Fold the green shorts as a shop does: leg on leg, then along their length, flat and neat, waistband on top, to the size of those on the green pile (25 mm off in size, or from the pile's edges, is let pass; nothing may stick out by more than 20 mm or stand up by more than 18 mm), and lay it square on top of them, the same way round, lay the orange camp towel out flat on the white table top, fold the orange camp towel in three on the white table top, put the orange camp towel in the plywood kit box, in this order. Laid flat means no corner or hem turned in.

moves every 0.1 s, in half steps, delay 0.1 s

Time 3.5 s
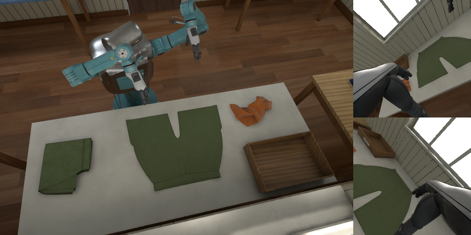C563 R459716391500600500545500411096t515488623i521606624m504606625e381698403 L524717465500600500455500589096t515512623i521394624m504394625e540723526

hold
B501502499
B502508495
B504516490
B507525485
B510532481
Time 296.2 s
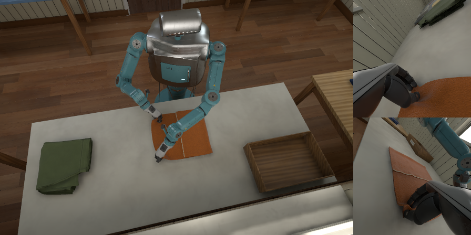C563 R472801397504600497582495443016t515533624i521564625m504565625e412787461 L482801334497600496558505581015t515466623i521436625m504436624e552745402

R502506498500500498500t500503499i500497499 L504506504498500500500t500499500i500502499m500501500
R502506498t501509498i499494498m500498499 L504506504t501490497i500508497m500504498
R504506496498500498500t501516495i499490497m500496498 Lt502483495i499513496m500506498
Rt502522492i499486495m500493497 L504506502500500502500t502480492i499514495m500507497
R502504498t503523490i499486494m500493497 L504504504t502482491i499512495m500507497
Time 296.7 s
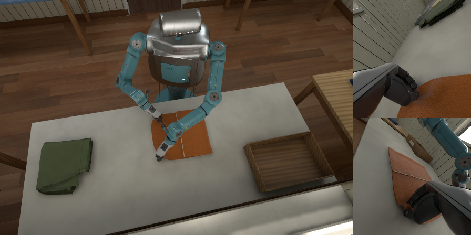C563 R472801397505600496582494443006t516539622i521559624m504561624e412788461 L483801335497600495558506581002t516458621i521443623m504440624e555745402

R502502498500500498500i499486494 L504502504498500502500t502485493i499512495m500506498
R504502498498500498500t503521490i500485494m501494498 L504502504t503486493
R504502498498500498500t503521490i500484494 L504502502498500502500t504486494i500513495
R504502498498500496500t503522490 L504502502498500502500t504485493i500514494m501504499
R502502498i499483494m500493498 L502502504498500502500t504485493i500515494
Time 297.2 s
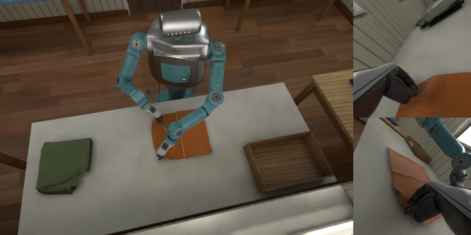C563 R473801396506600495582492444001t516542622i521559624m504558623e413788461 L483801336495600493558508581000t514452619i520445623m504446622e558746402

Ri500483493m500493497 Lm500505499
R500502498t503523489i500482493m500492497 Lt503486494m500504499
Lt503488495i499513495
Rt502524489m500492497 Lt504484492i499515493m500505498
Lt504483491i499516493
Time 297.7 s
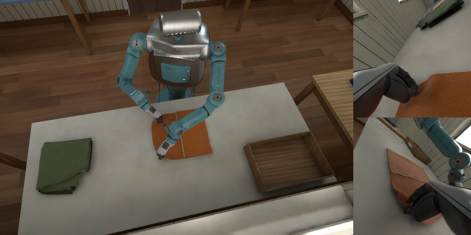C563 R474801396508600495582490444001t517542622i523558625m504558624e413789462 L484801336494600492558510581000t515451620i521446624m504447623e559746402

Ri496482492 Li498516493
Rt502525488m501491496 Lt503484492m501505498
hold
Li497513494
Lt501509505i499499502m500501502
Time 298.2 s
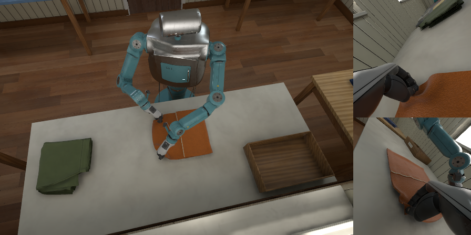C563 R474801396508600495582490444000t515542622i518558625m504557624e413788462 L484801337494600492558510581000t514448619i522449623m504447623e559746402

R500504500500500500500 Lt501508505
Lt501507505i499501502m500502502
Lt502504503i499504500m500504501
Lt502502502i499506499m500505500
Lt502500501m500502499
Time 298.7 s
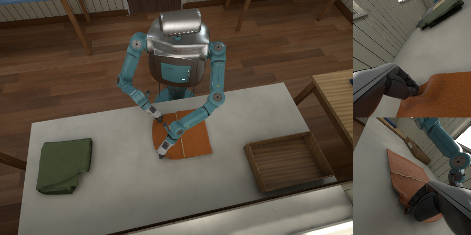C563 R474801396508599494582490444000t515542622i518558625m504557624e413789462 L483801336494599492558510581000t513452623i522447626m504450626e559746402

Lt503489496i498513495m501505497
Lt505478489i497521490m501509494
L500506496t506474486i497524489m501511494
R500502498 L498506494
R500500498 L495504490
R500500498 L491504485t506476487i497520490m503510495
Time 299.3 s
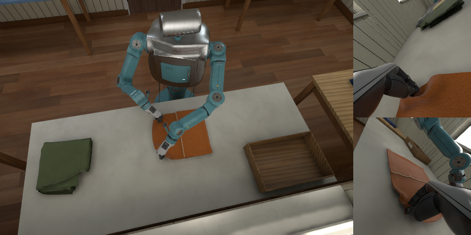C563 R474801396508599494582490444000t515542622i518558625m504557624e413789462 L483801336494600492558510581000t512449622i522452625m502452624e558746402

R498498498 L487504483
L487504481
R500498500 L489504481
R500496500 L489504483
Ri502480492 L489502483
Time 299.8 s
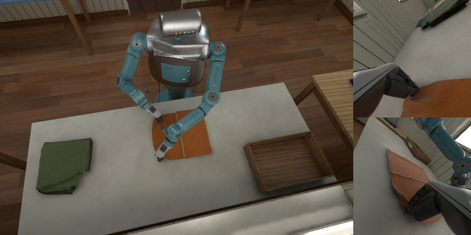C563 R474800396508600495582490444000t515543622i518558625m505557624e413788461 L481801332494600492558510581000t512450622i521453625m502452625e551745402

L487502483
L489502485
L492502492i497519490
L496498496t505484492i498512494m503506496
L500494498t504497498i499503498m502502498
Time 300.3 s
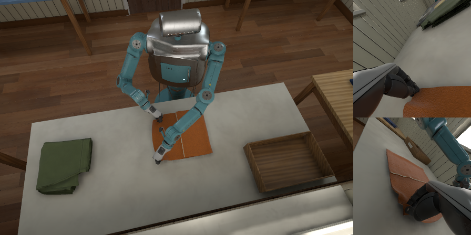C563 R474800396508600495582490444000t516542623i521558625m505557624e413788461 L478801329494600492558509581000t512449622i521453625m502452625e544745404

L500488500t502513502i500492501m502492501
L502484500t502509502i499496500m500497500
L504484502500504498500t502514503i500491501m500493501
L506488504502508498500t502511503i499496500m500497500
L506490506504510496500t501517503i500491501m500491501
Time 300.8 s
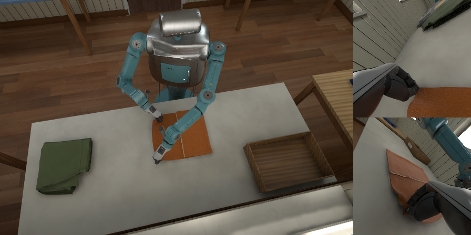C563 R474800396508600495582490444000t517542623i521558625m505557624e413788461 L478798329495600492559509580000t513451621i522448625m504447625e545743403

L508492508506512496500t500506501i500498500m500498500
L508494508504510496500t500508500i500494500m500494500
L508496506504508498500t501508500i499493500m500493500
hold
hold
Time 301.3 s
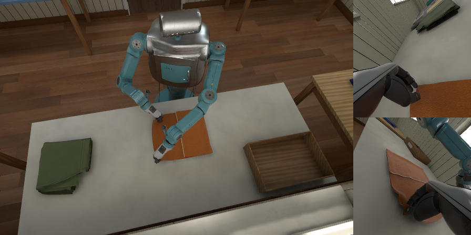C563 R474800396508600495582490444000t517542623i521558625m505557624e413788461 L480796331497600496566505575015t515468624i521438625m504438625e547742403

hold
hold
hold
R502500500 L502500502
R506500502 L508500504 B502498500
R512500507 L514500505 B504496499
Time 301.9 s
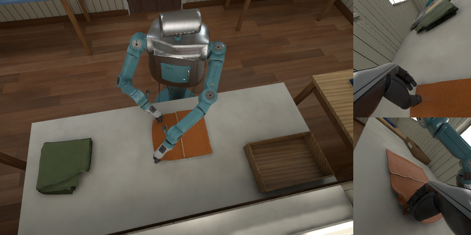C563 R474800396508600495582490444000t517542623i521558625m505557624e413788461 L481796331497600497566504575024t515473624i521434626m504434625e547742402

R516502509 L518502507 B506493499
R521502511 L521502511500498498500 B507492499
R525500513 L525500513 B508490499
R527500514500498500500 L529500514 B509490498
R527500514 L529500516e548496497 B509489498
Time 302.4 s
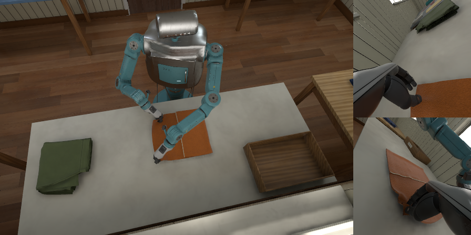C563 R474800396508600495582490443000t516542623i521558625m505557624e411790459 L481796331498600497566504575024t515473624i521434626m504434625e552743398

R527500516 L529502516 B509489498
R525500515 L527500514 B508490498
R523500511 L525500513 B507491498
R521500511 L521500511 B507492499
R516500509 L516500509 B505494499
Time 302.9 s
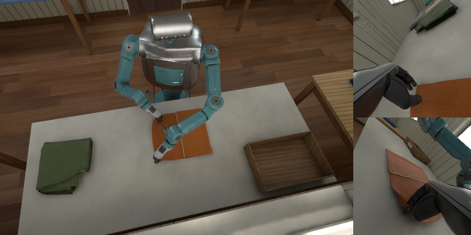C563 R474800396508600494582490443000t516542623i521558625m505557624e408791456 L481796331498600497567504574024t515473624i521434626m504434625e556743394

R510500505 L510500505500498500500 B503497499
R506500502
L504500500
hold
L500500500
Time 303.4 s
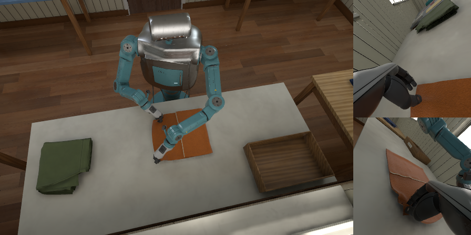C563 R474800396508600494582490443000t516542623i521558625m505557624e408792455 L481796331498600496566504575024t515473624i521434626m504434625e557743393

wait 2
L502502500500508500500t500502500i500498500m500498500
L504502502500518500500i500497500m500497500
L506504502500522500500t500503500i500496500m500496500
L504504504500524500500i500498500m500498500
L504504504500526500500t500504500i500497500m500497500
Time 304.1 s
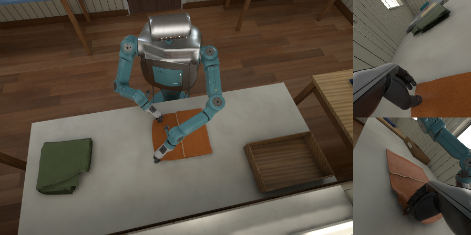C563 R474800396508600494582490443000t516542623i521558625m505557624e408792455 L481796331497600497573504568028t515474624i521431626m504431625e558744393

L504502502500526500500t500503500
L504504502500526500500t500505500i500496500m500496500
L502504504502526502500t500502500i500498500m501498500
L504504504502524500500t500504500i500496500m501496500
L504502502500524500500t500502500i500498500m500498500
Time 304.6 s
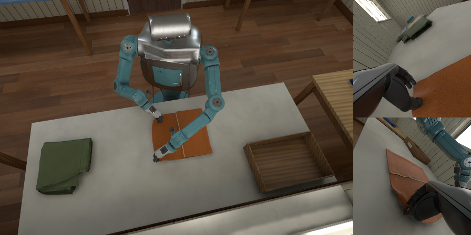C563 R474800396508600494582490443000t516542623i521558625m505557624e408792455 L482797332496600498587504549038t515479624i521427626m504427626e557746393

L504502502500524500500t500504500i500496500m500496500
L504504502500520500500t500503500
L502510502500512500500
L500514500
L500518500
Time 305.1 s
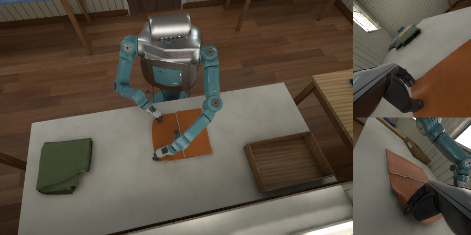C563 R474800396508600494582490443000t517542623i521558625m505557624e408792455 L483798333496600498595505532046t515483624i521423626m504423626e554747393

L500516500
hold
L502508500t501499501i500501500m500501500
Lm500502500
L504508502t501497500i500503500m500503500
L506508502t501490499i500507499m500504499
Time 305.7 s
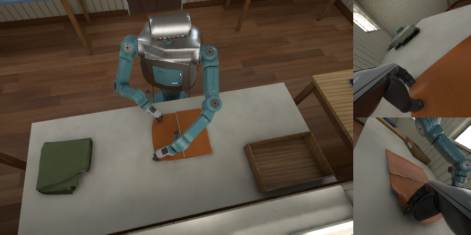C563 R474800396508600494582490443000t516542623i521558625m505557624e408792455 L483800333496600498595504532045t515483625i521423626m504423626e553748394

Lt502479495i500514497m500507498
L504508502500500502500t503470491i500519495m500510497
L504506502t503474492i500517496m500510498
L506504502t501486496i500510498m500507499
L506502500t500498501i500503500m500504500
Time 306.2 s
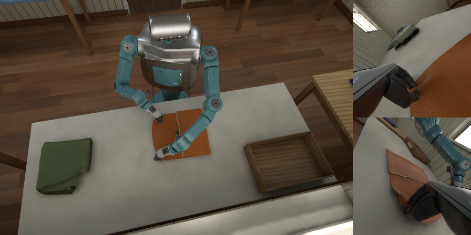C563 R474800396508600495582490443000t517542623i521558625m505557624e408792455 L484801333495600498595505532006t517458619i521441622m504434623e555749394

L504502500500500502500t500501502i500501501m500502501
L504502502t499503502i500501501
L506504502t499506502i500499501m500499501
L506504502500500500500t499509503i500496501m500499501
L506504500t499511503i500495501m500498501
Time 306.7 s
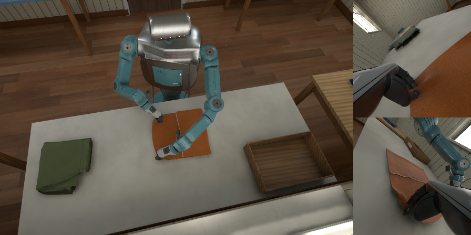C563 R474800396508600494582490443000t517542623i521558625m505557624e408792455 L485801333494600498595506532006t516460621i521441624m504437624e557749394

L506504500500500500500t499508503i500497501m500500501
L506504502500500502500t500502501i500500501m500499500
L508506502t500495499i500505499m500502499
L508506502500500502500t502485495i499511496m500505498
L506506502t503478491i499516494m500508497
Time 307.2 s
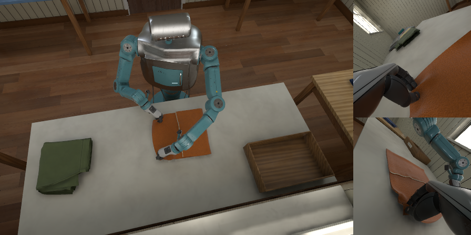C563 R474800396508600494582490443000t516542623i521558625m505557624e408792455 L486801334493600497595508532012t515464623i521438625m504436624e559750395

L504504500500500502500t503479491i499514494m500508497
L506502500500500504500i499514495m500506498
L506502502498500504500t503480491i499515495
L506502502498500504500i500516494m500506498
L506504502500500504500t503479490i500517493m500507498
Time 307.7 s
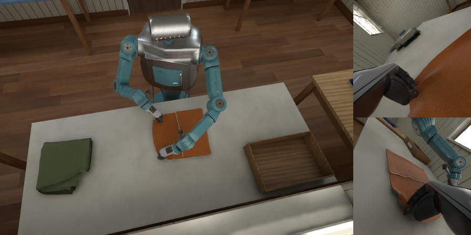C563 R474800396508600494582490443000t517542623i521558625m505557624e408792455 L487801334490599497594511531001t515457621i520442624m504441623e561751395

L506504500500500504500
hold
Lt503478490i499518493
hold
Lm501507498
Lt503477489i499519492m501508497
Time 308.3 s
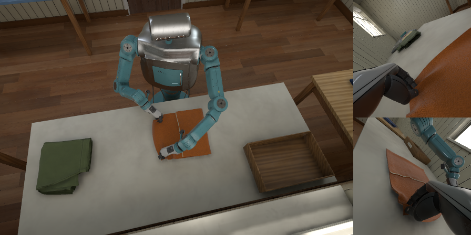C563 R474800396508600494582490443000t516542623i521558625m505557624e408792455 L488801334487599496594513531001t516457622i521442625m504442624e563752396

L502504500
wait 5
R500496500 L502500498
R502492500e514506501 L502496498
R504486500e524508499 L502488500e508488496
R504482500e524506495 L504478500
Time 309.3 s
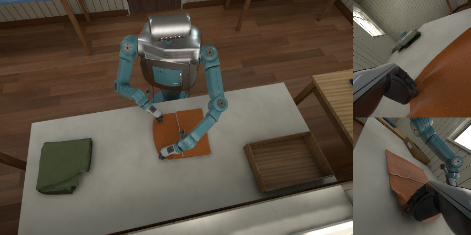C563 R474799396508600494582490443000t516542623i521558625m505557624e409792454 L488800334488599496594513531000t515458622i519442625m504442624e563752396

R506478502 L504472500
R508476502 L506472502
R510474503 L508470502
R512474503e527498483 L510470503
R514474503502500502500e539502486 L512470501500500498500
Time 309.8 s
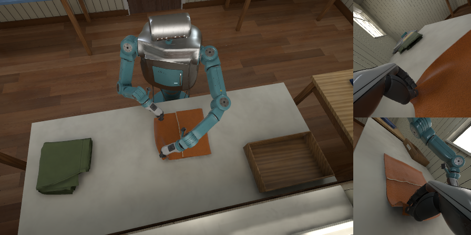C563 R476793396508600494582490443000t516542623i521558625m505557624e413792452 L490793335488599496594513531000t515458622i519442625m504442624e566748395

R516474503e543502486 L514470501502500496500
R518474503e543500486 L514470503502502496500i501519492
R520476505500502502500e545500486 L516472503502502496500
R524474505e547498487 L520472503
R526474505502502502500e549496487 L520472503500500496500t502476488m500508497
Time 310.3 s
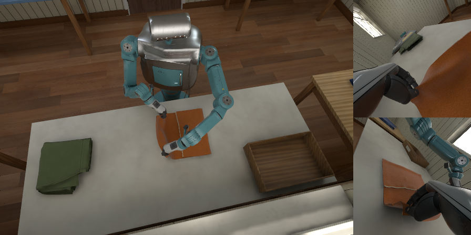C563 R481786397507600495581492443000t516542623i521558625m505557624e424792448 L494785335490600497595510531000t517458622i524443625m504442624e569743395

R524478505e545494488 L520474503
R522482505e538494492 L518478501502502496500
R518486505e528496496 L514484501
R512490503500500502500e520496497 L508488500
Re510498497 Li496519492m501508496
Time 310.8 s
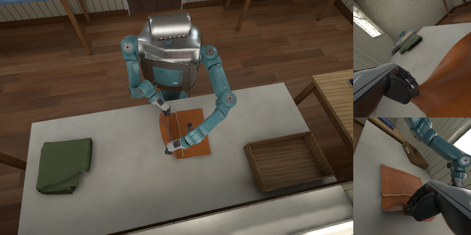C563 R486781399506600496581493442000t516542623i521558625m505557624e435791445 L499780336493600498595507530000t517458622i524443625m504443624e572740395

hold
R500500500 Lt502475488
hold
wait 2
B499501500
B496509500
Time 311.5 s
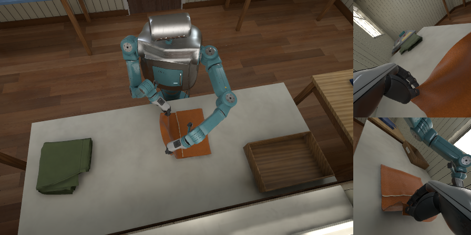C563 R486781399505600496581493442000t516542623i521558625m505557624e436791445 L499779336493600498595507530000t518458623i525443625m504443624e572739395

B491522500
B485536500
B481544501
B479547501
B481542500
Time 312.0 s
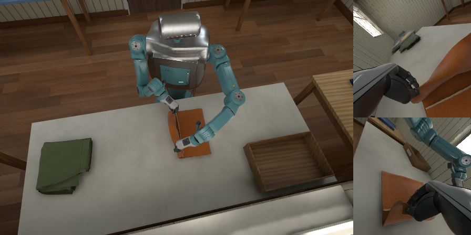C563 R501781402505600496581493442000t516542623i521558625m505557624e451791449 L514779340493600498595507530000t518458623i525443625m504443624e587739399

B486532500
B493517500
L496502500500500498500
hold
hold
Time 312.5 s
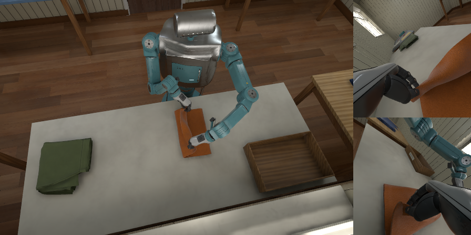C563 R517781406505600496581493442000t516542623i521558625m505557624e467791453 L530779344493600498595507530000t518458623i525443625m504443624e603740403

L502498500
hold
hold
hold
hold
R504502500500498500500 L504502500500502502500
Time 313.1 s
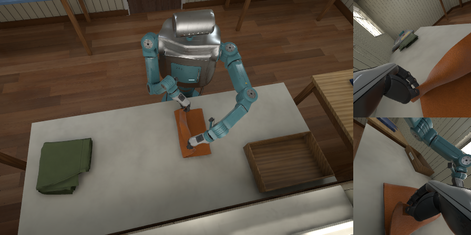C563 R516781406505600496581493442000t516542623i521558625m505557624e466791453 L529779344494600498595507530000t518458623i525443625m504443624e602739403

R506502500500496500500 L508506498
R512504501500492500500e494498496 L514512497498504506500
R516506501500490500500e488496493 L518516497498504508500
R518510501500488500500e488496493 L522520497498506508500
R518512501500488500500e490498493 L522520497497506510500
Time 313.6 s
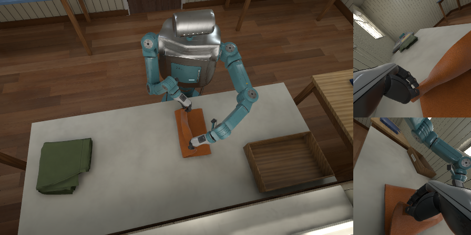C563 R519781406505600496584493446000t517542623i521558625m505557624e465790452 L531781343490599497595511528000t518458623i525443625m504443624e604742404

R516512501500488498500e488498493 L518522497497506510500
R516512501500486498500e486496493 L516522497497506510500
R514514501500486500500e484494493 L514522497498506508500
R512516501500488500500e484494493 L514526497498504508500
R512516501500486500500e484496495 L512526497498504508500
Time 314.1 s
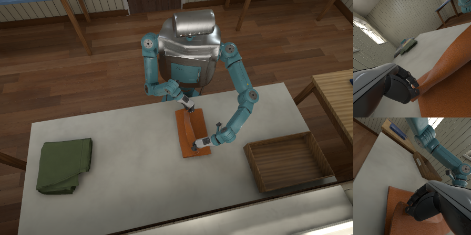C563 R523785407506600497590493457000t517542623i521558625m505557624e462789450 L536787343481598496596519522000t518458623i525443625m504443624e607747406

R512516501500486500500e486496495 L512526499500504508500
R510516501500488500500e490498497 L508524498500504508500
R510518501500488498500 L506524496498504506500
R506514498500492498500 L504518498498502504500
R504508500500494500500 L504512498500502504500
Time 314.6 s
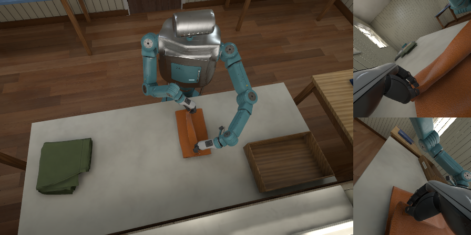C563 R526789407507600498594493468000t517542623i521558625m505556624e459789449 L538794342474597495595526518000t518458623i525443625m504443624e607752408

R502504500
hold
hold
hold
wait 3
L500500500500500498500
